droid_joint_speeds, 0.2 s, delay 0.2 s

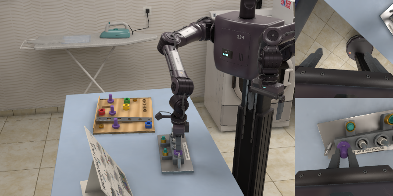R joints 90 -2 -115 62 -67 11 21, 530 25 954, 0 0 -100, -71 -71 0, 19. L joints -11 129 16 119 -70 34 135, 400 346 1197, 0 0 -100, 0 -100 0, 110. Torso joints 853. Base. Camera 1603 1032 1861, -60 -68 -42, -74 67 -2

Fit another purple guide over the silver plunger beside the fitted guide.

[0.05, 0.03, 0.03, 0.07, -0.04, 0.00, 0.03, 0.69, 0.01, 0.00, 0.00, 0.00, 0.00, 0.00, 0.00, 0.00, 0.000, 0.000, 0.000, 0.00]
